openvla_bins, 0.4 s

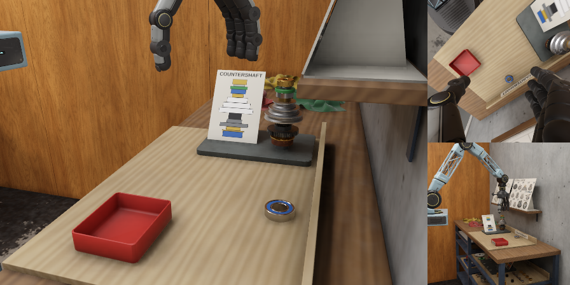R -16 -153 618, 4 92 38, 87 -22 45, 125, tips 0 -74 178, 30 74 179, 0 74 179, -30 74 179. Camera 373, -2 -93 -37

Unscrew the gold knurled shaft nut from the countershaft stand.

169 158 184 130 192 151 227 128 112 125 128 137 126 128 137 126 128 137 126
